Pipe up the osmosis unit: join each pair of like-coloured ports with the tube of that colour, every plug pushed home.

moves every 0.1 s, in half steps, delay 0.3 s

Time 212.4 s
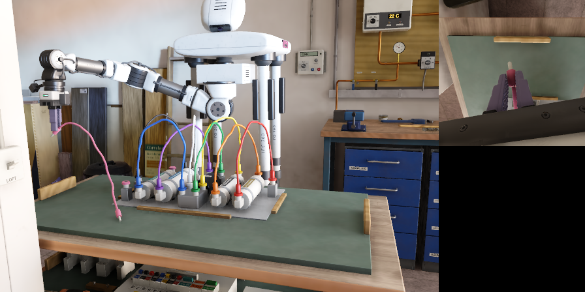C510 R362544590500600494510506599013e415501663

R601532548501498473500
R606536535501496473500
R609536526500496476500
R611538519502496477500
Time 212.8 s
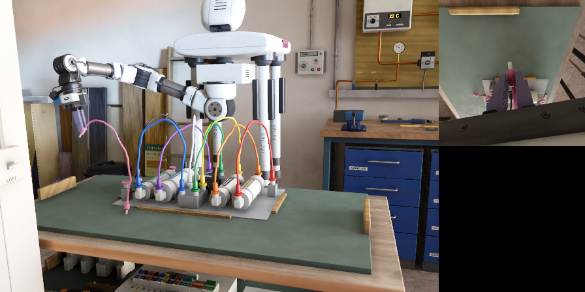C510 R379548606521598495511503599013e417503682

R611538513500496479500
R611540510500496479500
R610540509500494479500
R610540506500494479500
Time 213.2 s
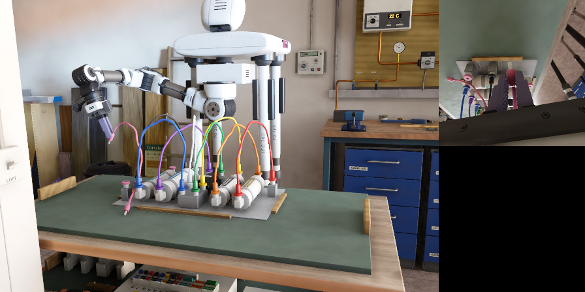C510 R402555611536593496508501600013e419506694

R610542506500494479500
R609542504500494479500
R605540505500496479500
R597540506502496480500
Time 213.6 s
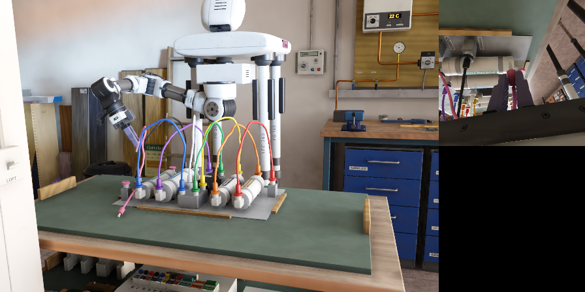C510 R425563613550587497503501600013e421512701

R579536506502496480500e494542505
R558530506500496482500e494542502
R531518505e498524504
R510506502500498497500e498510501
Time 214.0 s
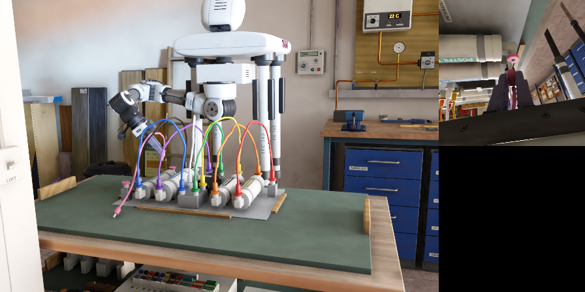C510 R447572614562579500500500600013e420518704

Re499500498
hold
R500500500
hold
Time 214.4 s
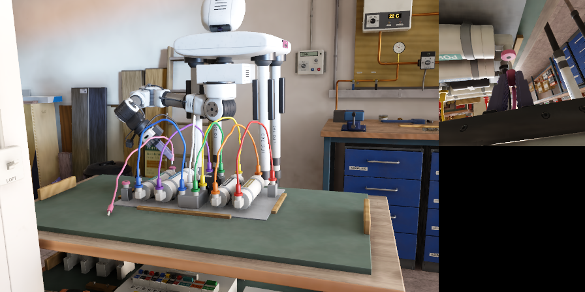C510 R453575615567574501498500600013e420524705

hold
hold
R500506500
R500512500499500498500
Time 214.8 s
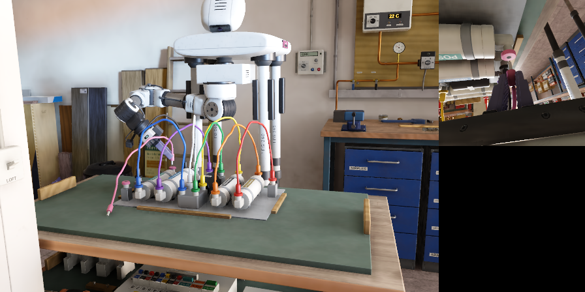C510 R453575615567574501498500600013e420524704

R500514500
R498512501
R500512500
R500514500
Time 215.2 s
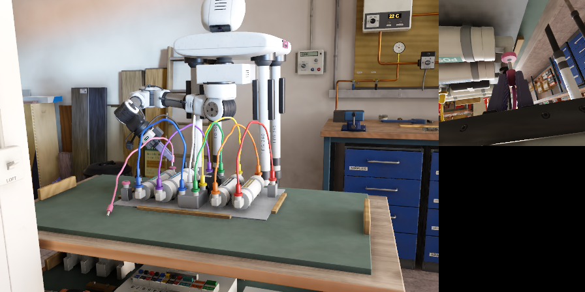C510 R453577615567574501498500600013e419525704

hold
hold
hold
R500512500
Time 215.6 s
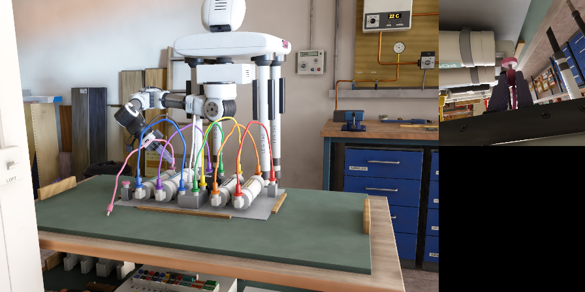C510 R453579615568573501498500600013e419526704

R500520500
R500522500
R500526500
R500522500
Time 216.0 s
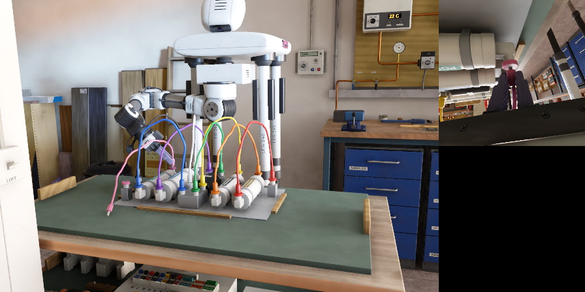C510 R453580615568573501498501600013e419527704

hold
hold
R500508500
R500500500
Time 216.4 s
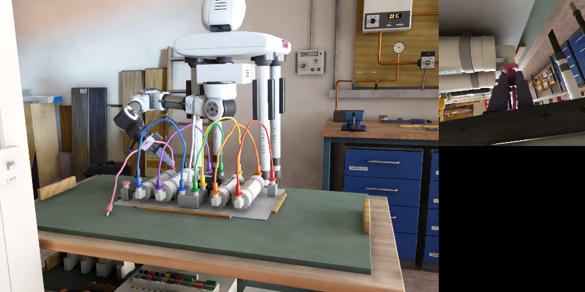C510 R453582615569572501498501600013e419528704

R500498500
hold
R500498500
hold
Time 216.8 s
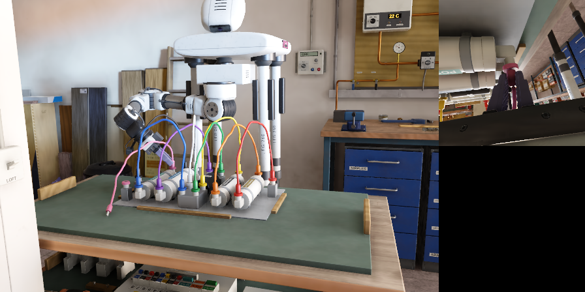C510 R453582615568573501498500600013e419528704

R500498500501500502513
hold
hold
hold
hold
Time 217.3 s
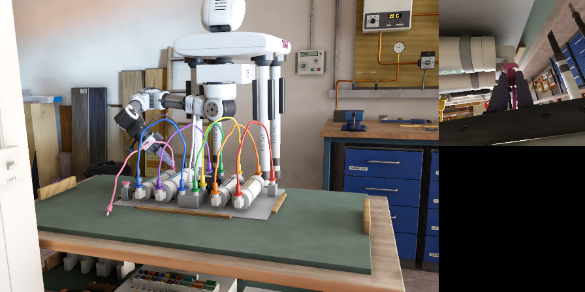C510 R453582615567574501498500600013e419527704

R500500500
R496498501
R470490505498492504500
R441484508496484511500
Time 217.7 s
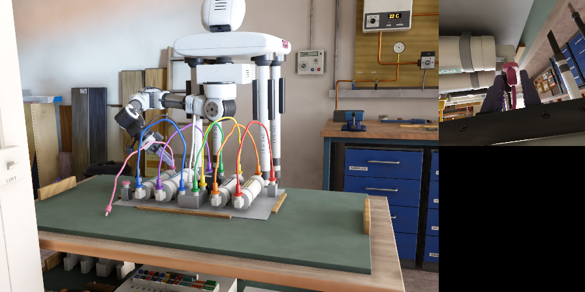C510 R453581615567574501498500600026e419527704

R419486513496476517500
R409494517497472521500
R411500513495470522500
R418502502493470522500
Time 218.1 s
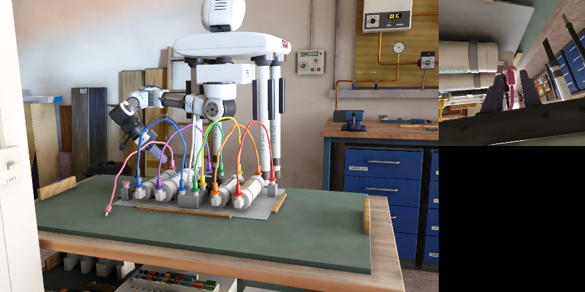C510 R444579616563578505490501599026e419525703

R429502484493470522500
R440498470491470523500
R451494455488472523500e483498459
R459492443485472523500e484498456
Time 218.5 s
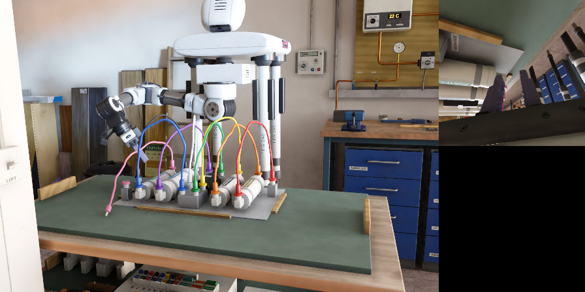C510 R426578618548587514468502595026e417521699

R466490432484472521500
R468488425484472521500
R471488422486472520500
R471488420484472519500
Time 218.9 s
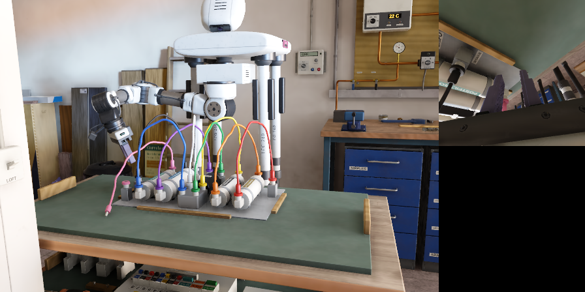C510 R416577608530595514448504586026e414520690

R471490420483472520500
R474494423483470520500
R480498425483470517500
R487500427482470516500
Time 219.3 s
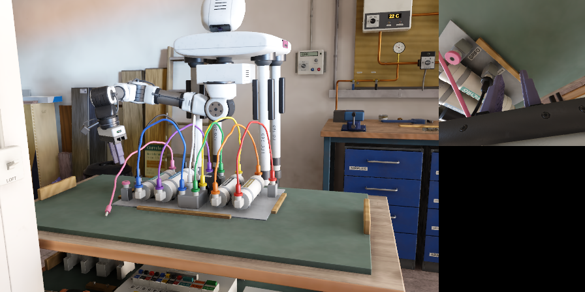C510 R409574590513599508431504572026e411518678

R497506429480470514500
R504510431480470514500
R514512433479470513500
R521516435478470511500
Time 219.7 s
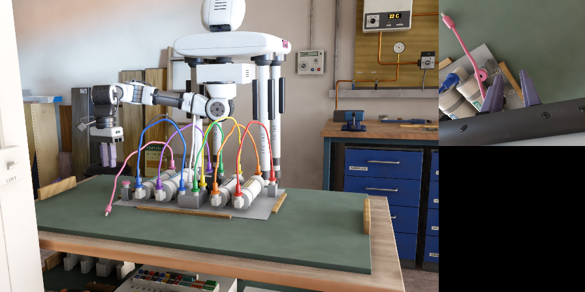C510 R406574574500600496416502554026e410518668

R526518438478470511500
R529520441478470508500
R529522444477472507500
R522524449478474505500
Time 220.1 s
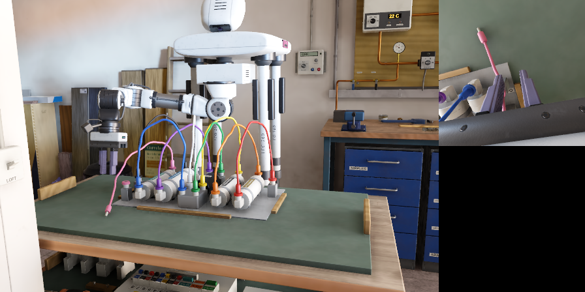C510 R409577560494598481406501534026e409522662

R513522460481476503500
R507518471486482502500
R501510486490490501500
hold
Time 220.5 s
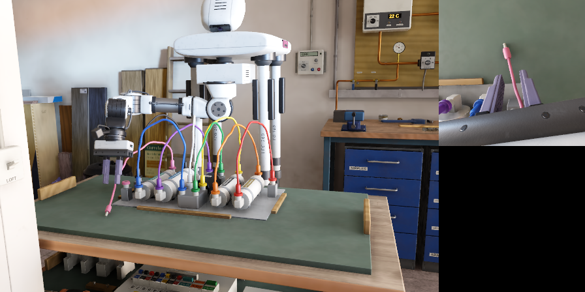C510 R414582548495593465401500514026e408529660

R500500500
hold
R500506497
R495534475501498502500
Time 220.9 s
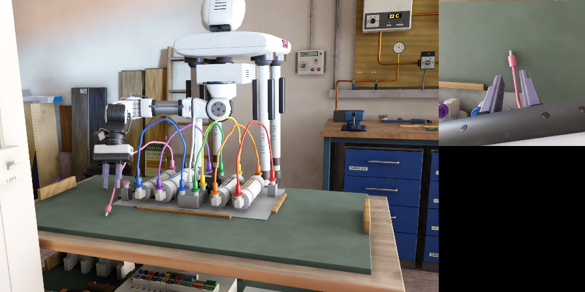C510 R415583546497591459400500507026e408533660

R492562454503498500500
R495564460503498500500
R497546479
R499524493
R500512497
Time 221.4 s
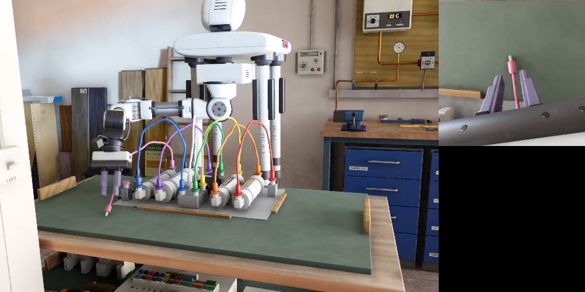C510 R414590541497592460400500506026e408536655

R499506498
hold
R500500500
R500500500500500500474
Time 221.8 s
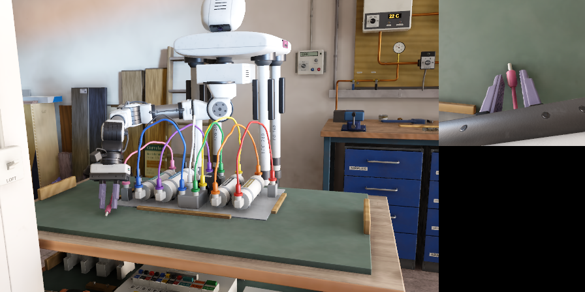C510 R413597538497592460400499506026e408539652

hold
R500500500
hold
hold
hold
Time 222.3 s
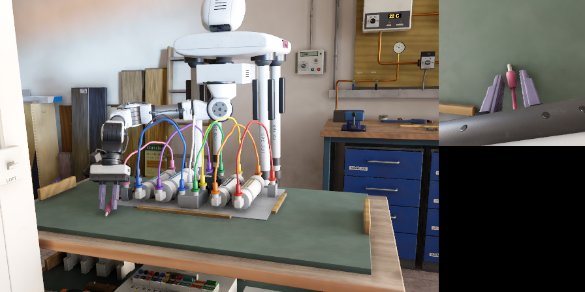C510 R413598538497592460400499506026e408540651

hold
hold
R501482504507506499500
R501464507516514497500
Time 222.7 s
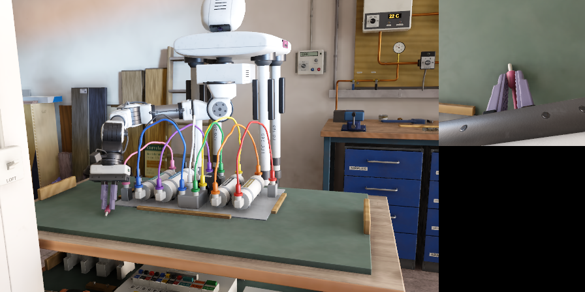C510 R413598538497592460400499506013e408540651

R502460514523520496500
R501466523527522495500
R502472527529524494500
R501476528529526491500
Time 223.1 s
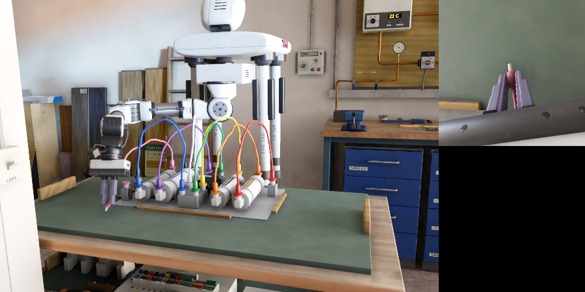C510 R413593539496594467401500512013e409536649

R503480529529524488500
R503480529529524488500
R503482529529524488500
R502482527528524487500
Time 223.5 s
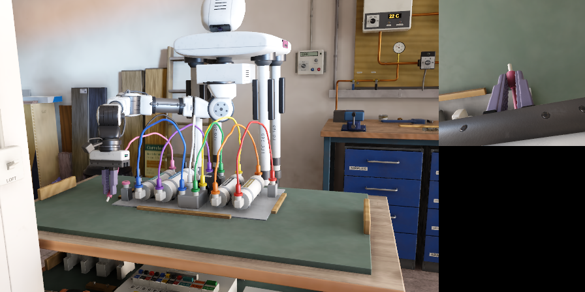C510 R414587545498599488405501530013e410528643

R502484527527524485500
R505484527527526485500
R509484529527526485500
R512484529525526484500
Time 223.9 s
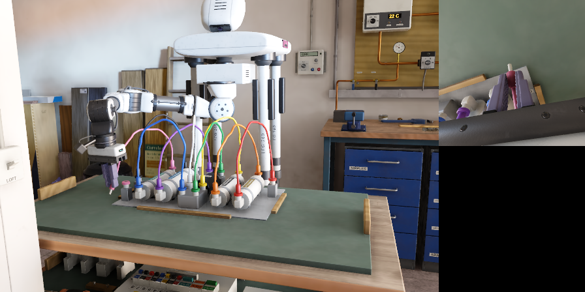C510 R415583551508599509412503547013e412524637

R511484528523526483500e507478489
R511484528523526483500e509462489
R511480528523526481500e509468492
R512482526522526479500e506480495
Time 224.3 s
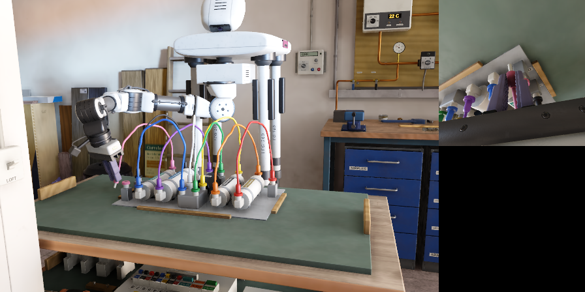C510 R417579557523594524423502564013e413524633

R512486526519524479500e500494500
R511490525517524480500
R507498523516520481500
R506506519511516485500
